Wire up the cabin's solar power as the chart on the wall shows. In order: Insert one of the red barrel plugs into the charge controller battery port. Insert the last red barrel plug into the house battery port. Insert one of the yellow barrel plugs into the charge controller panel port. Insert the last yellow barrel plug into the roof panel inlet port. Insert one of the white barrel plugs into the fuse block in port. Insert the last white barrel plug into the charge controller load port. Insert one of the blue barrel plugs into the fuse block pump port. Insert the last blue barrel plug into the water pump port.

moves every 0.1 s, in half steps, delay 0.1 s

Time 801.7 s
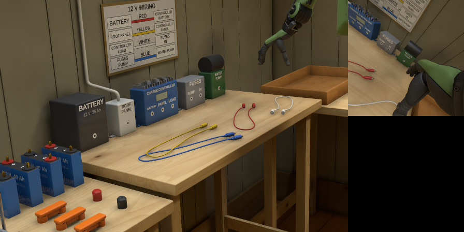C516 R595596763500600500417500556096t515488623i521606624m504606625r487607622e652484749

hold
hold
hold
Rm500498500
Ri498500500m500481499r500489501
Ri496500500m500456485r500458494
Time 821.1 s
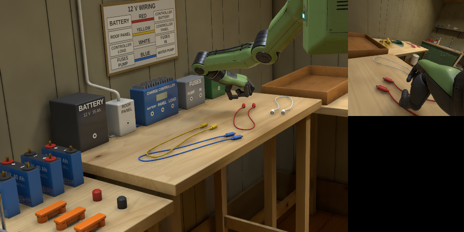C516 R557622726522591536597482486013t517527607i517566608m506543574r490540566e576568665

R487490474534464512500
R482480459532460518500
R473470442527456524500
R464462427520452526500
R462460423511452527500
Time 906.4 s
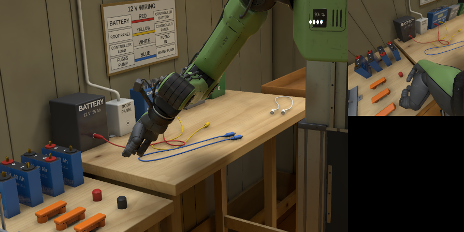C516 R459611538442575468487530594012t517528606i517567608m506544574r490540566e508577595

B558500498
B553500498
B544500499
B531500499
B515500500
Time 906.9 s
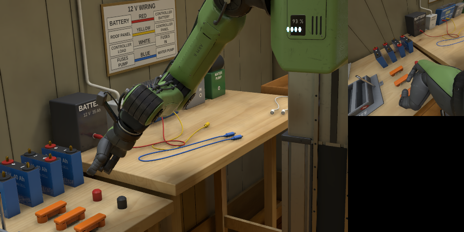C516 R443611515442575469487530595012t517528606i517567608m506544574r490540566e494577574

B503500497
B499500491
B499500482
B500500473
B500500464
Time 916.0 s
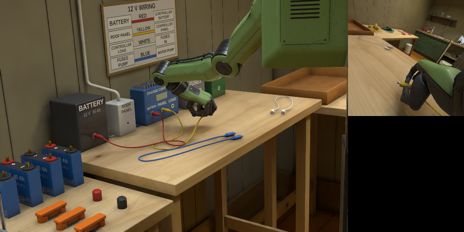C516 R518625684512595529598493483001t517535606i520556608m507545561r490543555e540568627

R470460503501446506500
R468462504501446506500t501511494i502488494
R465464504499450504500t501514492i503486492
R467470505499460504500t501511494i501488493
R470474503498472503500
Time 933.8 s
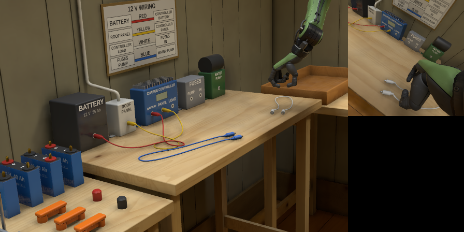C516 R597614722501599485415508551013t517527606i517567608m507544574r490540566e649525771

hold
hold
hold
R485510510503492503500
R470522523504484505500
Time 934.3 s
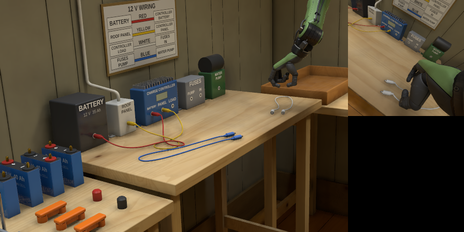C516 R596615723500599486413507549013t517527606i517567608m507544574r490540566e650525771

R464534528504478507500
R465540527503474510500
R477540516501482510500
R490532506499492508500
R497520500500496506500
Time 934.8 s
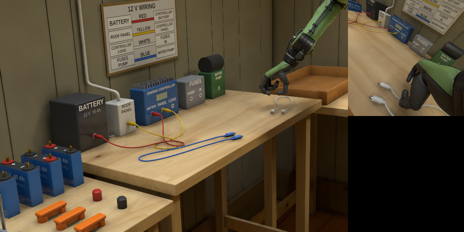C516 R589624729495599487406500534013t517527606i517567608m507544574r490540566e664539767

hold
hold
hold
R497502490498502504500
R495504478498502507500
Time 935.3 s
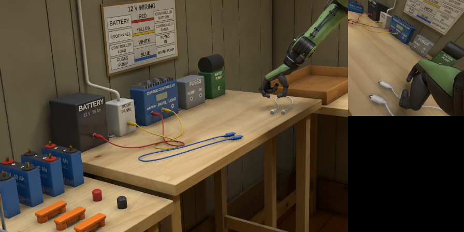C516 R588626728493599487406498534013t517527606i517567608m507544574r490540566e668543765

R493506470501500507500
R489508462502500509500
R486512452499500508500
R482516445496500508500
R481522443496498508500
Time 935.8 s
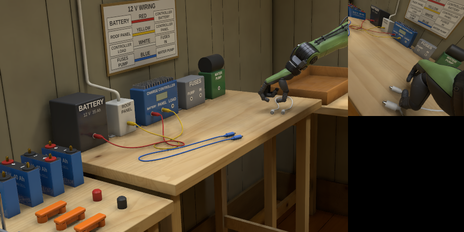C516 R585628717486598486406491534013t517527606i517567608m507544574r490540566e680566747

R483526446495496507500
R489532465
R496532485498498501500
R501520502
R504506515
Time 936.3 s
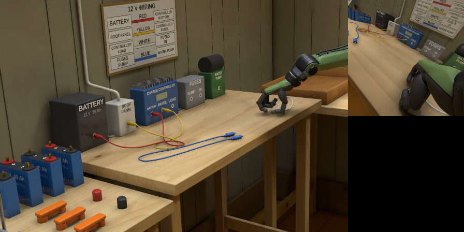C516 R582635709482597484406488532013t517527606i517567608m507544574r490540566e683578732

R505500519
R505500519
R505502519t501500500
R504502520
R504500520
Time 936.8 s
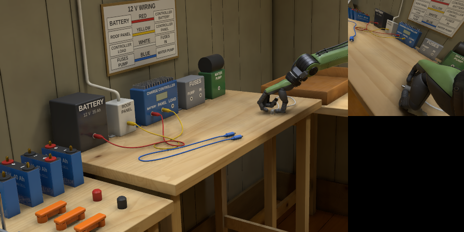C516 R584636714483597484406489532013t518527606i517567608m507544574r490540566e683574737

R504500517
R502506509t499501500
R500510500
hold
hold
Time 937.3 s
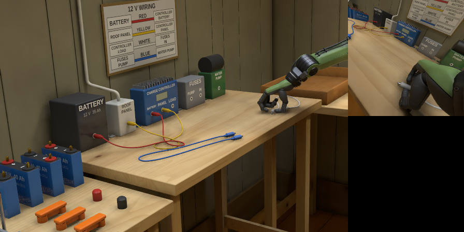C516 R584637716483597484406489532012t517528606i517567608m507544574r490540566e683571741

Rt501503500i501495499
Rt501504500
Ri500495500
R499502498i500495500
Rt500502500
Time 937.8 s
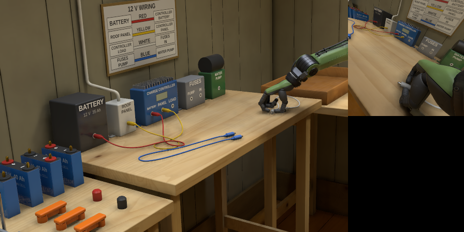C516 R584637716483597484406489532005t518532606i518560608m507544574r490540566e683572740

Rt500502501i501495500
Rt500500501i500499500
Rt501508496i502491495m500500499r500500499
Rt502518489i504483488m500500497r500500497
Rt503524484i505478483
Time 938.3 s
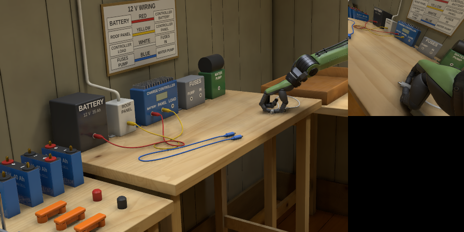C516 R584637716483597484406489532001t518535605i519557607m507544573r490540565e683572740

R500500500t503521486i505480485m500500497r500500497
Rt502519489i504481488m500500497r500500497
Rt501514493i503485492m500500497r500500497
Rt500510495i502488494m500500497r500500497
Rm500500497r500501497
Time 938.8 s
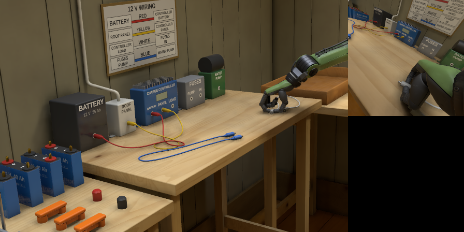C516 R584637716483597484406489532000t518535606i520557608m507544568r490540560e683572740

Ri501488493m500500497r500501497
hold
Rt502512494m500500497r500501498
R500490500
R498468501499502498500t503513493i500487492m500501498r500501499
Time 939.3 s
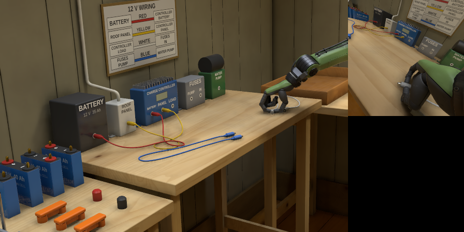C516 R584636716483597484406489532001t517535606i521556608m507544563r490542556e682571741

R483452511499512498500t503512494i500488493r500501500
R458452530497532497500
R441464545497552497500i502489493
R436478546493562495500t502513493i503487492
R441490542489564496500t502516491i503485490
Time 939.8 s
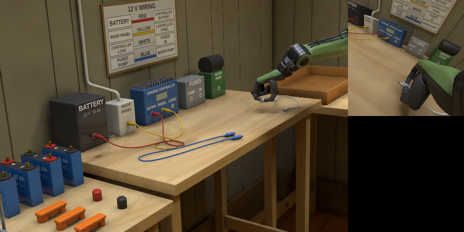C516 R574626725481597487422493562001t519535606i518557608m507545562r490543556e672574743

R445494541486564496500t502518489i504483488
R450496540485566497500t501516491i503485490r500501499
R453496537485566497500t502518489i504483488
R454496536483564499500t502520487i504481486
R456496535483564499500t503522485i505479484
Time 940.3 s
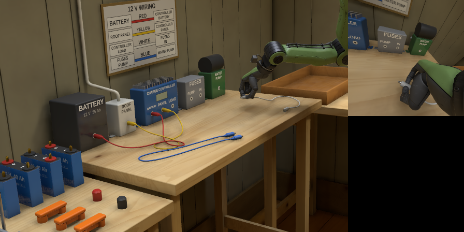C516 R561626733476596486466505594001t519535606i519557608m507545562r490544555e656584735

R454496536485564497500
R454496536486564499500
R450496537486564499500t503524484i506477482
R445498541487566498500t502524484
R441500545488562495500
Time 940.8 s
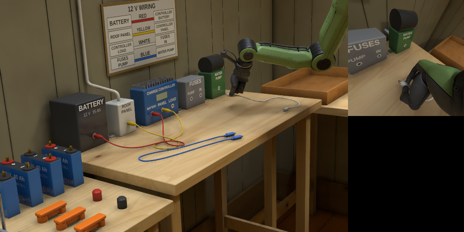C516 R546625744468594489531521593000t519536605i519557608m507545562r490544555e627586726

R436504548488556495500
R438506547489546496500
R445510544490530498500
R457512536492514499500
R469512529496504501500
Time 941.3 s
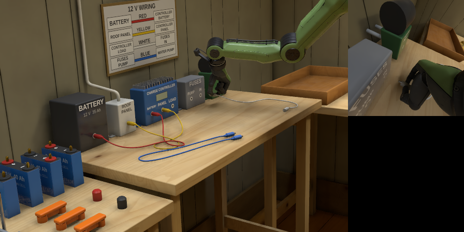C516 R530627755468594491562528573000t519536605i519557608m507545562r490544555e602574723

R481510518
R492504509500500503500t502523485i505478483
Rt502519488i505481486m500501499
Rt501515492i503484490m500501498r500501499
Rt500510494i502488493r500500499
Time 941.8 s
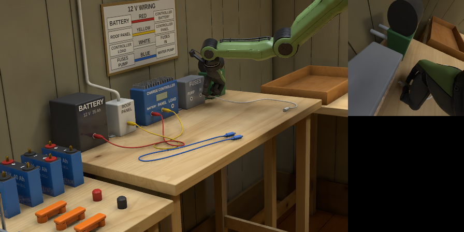C516 R528629758467594490562529573001t519535606i519557608m507546561r490544555e599571723

Rm500499500
Rt501511494r500499501
hold
hold
Rt504512493m500500501
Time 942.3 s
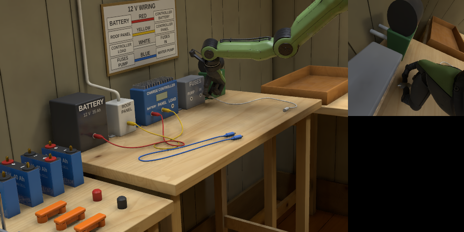C516 R528629758467594490562529573000t516535606i527554607m507545561r490543555e599571723

R497500503500498500500
R491500508
R486500512497498500500t505512493i494489493
R488498510
R491498508
R492498506500500503500
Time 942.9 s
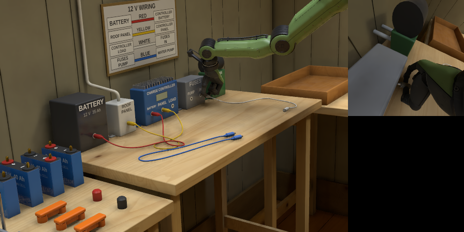C516 R525629760467594488561530573001t518535606i522556608m507545562r490543556e596568723

R490498506
R485496507498500501500t505515491i500486490
R482496507498500501500t506518490i500484489
Rt507520488i502482487
Rt507522486i504480486
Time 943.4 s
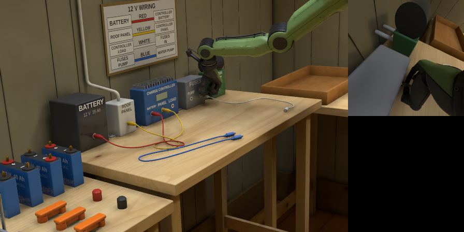C516 R524629760467593487560532573001t516535605i519557608m507545562r490543556e594566723

Rt507524484i505478483
Rt508525483
Ri506477483
R495498507
R503500503502500499500
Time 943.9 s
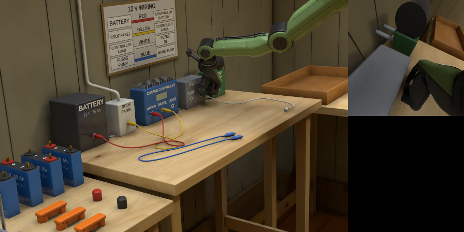C516 R524628760466593487560532573000t516536605i518557608m507545562r490543556e594567723

R510500499
R513500494503500497500
R517500489t503523485i505479485
R518500485503500497500t501519488i504483488m500501499r500501499
R514500488t500515491i503486491m500501498
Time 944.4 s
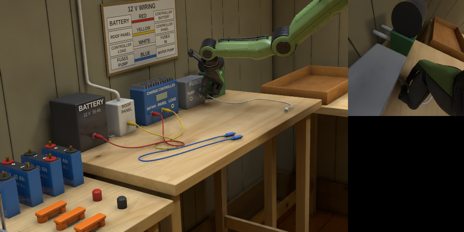C516 R527629758467594489561529574000t523536606i519556608m507545562r490543555e599571723

R506500495t499511494i502490494m500501499
hold
Rm500499501
hold
hold
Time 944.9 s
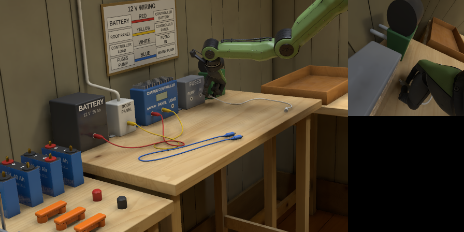C516 R528629758468594490561529574001t522535606i518557608m507546561r490544555e600572723

Rt499511494i502489493m500500501r500499501
hold
hold
hold
hold
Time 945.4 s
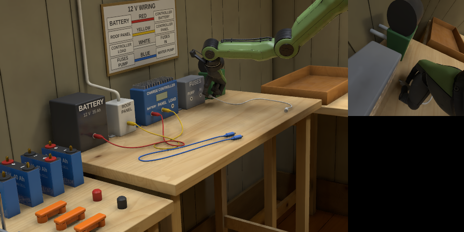C516 R528629757468594490561529574001t522535606i518557608m507545562r490543556e600572723

hold
hold
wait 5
Rt498511494
hold
R508498494
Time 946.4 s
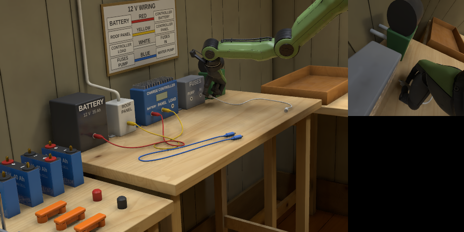C516 R528629757468594490561529574001t520535606i518557608m507545562r490543556e600572723

R518494485503500497500
R536492472502506496500
R553494458501516492500
R564504449501524489500t501513494i503487492
R566518447500530487500t501515492i503485490
